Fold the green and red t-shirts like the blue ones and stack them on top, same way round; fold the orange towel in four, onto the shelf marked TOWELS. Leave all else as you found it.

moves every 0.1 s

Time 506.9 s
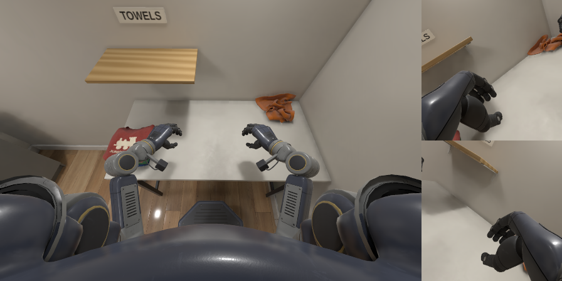C560 R537628326470589535472457586030t515524625i521569625m504569625r488570622l472572609e542626218 L462627325529589534472542414030t515476624i521431626m504431625r487430621l473428610e446626217 E500560

B512448500
B511454500
B509460500
B507466500
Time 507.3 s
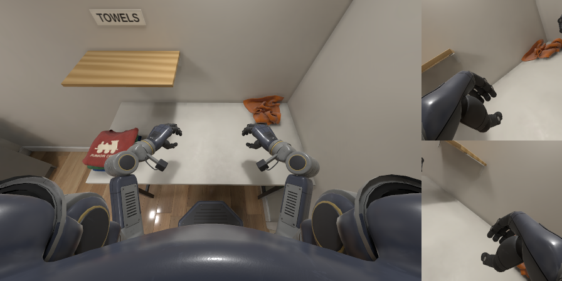C560 R536628326470589535472457586030t515524625i521569625m504569625r488570622l472572609e543626218 L462628325529589534472542414030t515476624i521431626m504431625r487430621l473428610e447626217 E500560

B506474500
B505482500
B503489500
hold
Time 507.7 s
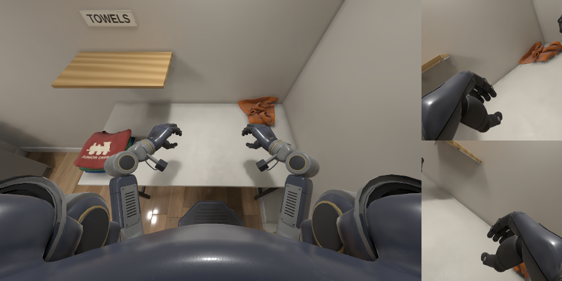C560 R536628326470589535472457586030t515524625i521569625m504569625r488570622l472572609e544626219 L462628325529589534472542414030t515476624i521431626m504431625r487430621l473428610e449626218 E500560

hold
hold
hold
hold
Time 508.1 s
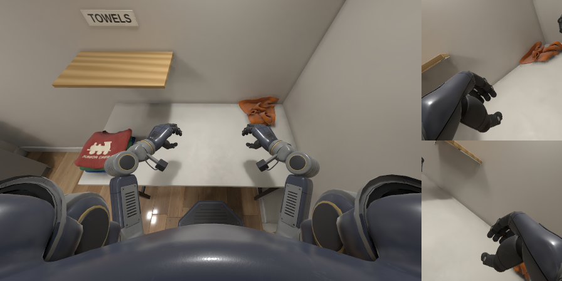C560 R537628326471589535472457586030t515524625i521569625m504569625r488570622l472572609e546626219 L463628325530589534472542414030t515476624i521431626m504431625r487430621l473428610e450626218 E500560

hold
R500502499 L500502499
R500508499e500509500 L500508499e500509500
R499516499e500518501 L500516499e500518501
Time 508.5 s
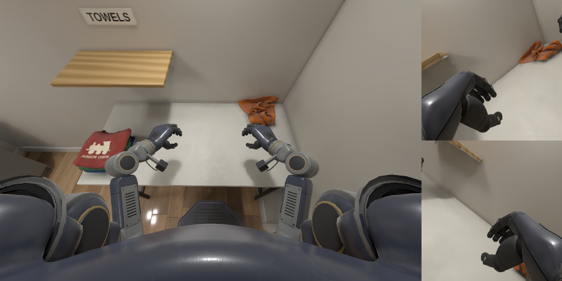C560 R537628326470589535472457586030t515524625i521569625m504569625r488570622l472572609e545625219 L463628325529589534472542414030t515476624i521431626m504431625r487430621l473428610e450625218 E500560

R500522499e500522500 L500522499e500522500
R500525499e500520497 L500526500e500520497
R500525499e500520497 L500525499e500520497
R500521499e500521500 L500521499e500521499
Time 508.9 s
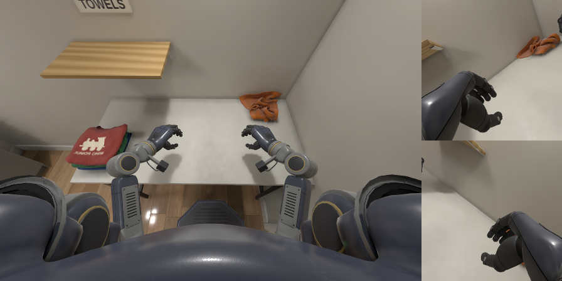C560 R537630326470589535472457586030t515524625i521569625m504569625r488570622l472572609e545625218 L463629325529589534472542414030t515476624i521431626m504431625r487430621l473428610e450625217 E500560

R500520499e500521501 L499520499e500521500
R500520499e500521500 L500520499e500521500
R500520499e500521501 L500519499e500521501
R500519500e500521501 L500519499e500521501
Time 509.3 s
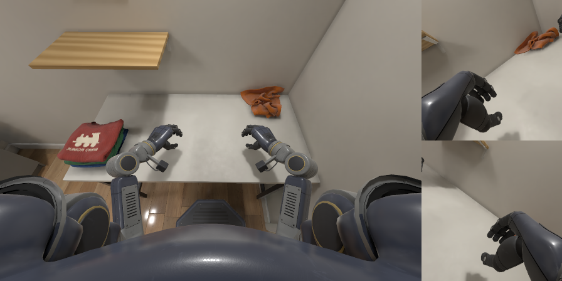C560 R537629326470589535472457586030t515524625i521569625m504569625r488570622l472572609e545625218 L463629325529589534472542414030t515476624i521431626m504431625r487430621l473428610e450625217 E500560

R500518500e500521501 L500518499e500521501
R500514499e501522503 L500514499e500522504
R500507499e501514503 L500506500e500514504
R500501499 L500501500
